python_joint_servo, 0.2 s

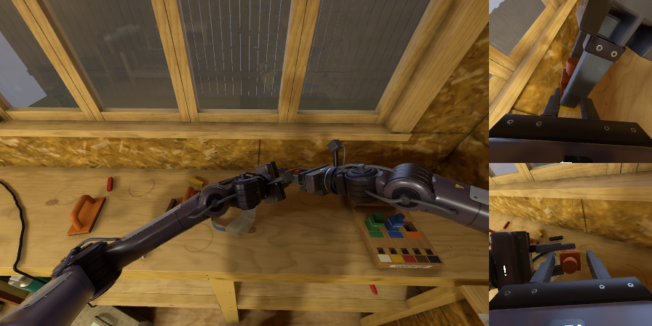R joints 88 75 -101 123 -21 -12 101, 549 -154 1213, 66 52 -54, 51 -84 -18, 57. L joints 41 20 -60 102 -18 -40 10, 562 -136 1188, 65 -63 -43, -71 -29 -65, 32. Torso joints 930. Base. Head 0 43. Camera 139 -2 1646, 73 0 -69, 0 -100 0
right.servo_j([1.539, 1.300, -1.770, 2.142, -0.367, -0.207, 1.765])
right.gripper.move(0.057)
left.servo_j([0.723, 0.357, -1.052, 1.781, -0.322, -0.703, 0.170])
left.gripper.move(0.032)
torso.move(0.930)
base.move(0.000, 0.000, 0.000)
head.move(-0.001, 0.751)

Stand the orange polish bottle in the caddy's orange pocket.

right.servo_j([1.542, 1.300, -1.768, 2.145, -0.377, -0.213, 1.766])
right.gripper.move(0.053)
left.gripper.move(0.027)
